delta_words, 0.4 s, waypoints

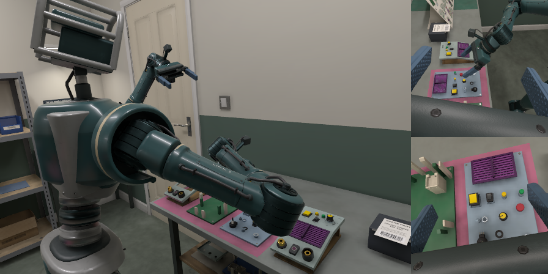R 121 354 858, 44 69 58, 75 7 -66, 110. L -90 7 1016, 58 43 -70, -81 19 -55, 110. Base. Camera 547, -2 22 97, 100 7 0

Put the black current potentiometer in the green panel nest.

R left 25 down 33 near 15 tipnear 10 ccw 1 tipleft 4 L right 0 B500500500
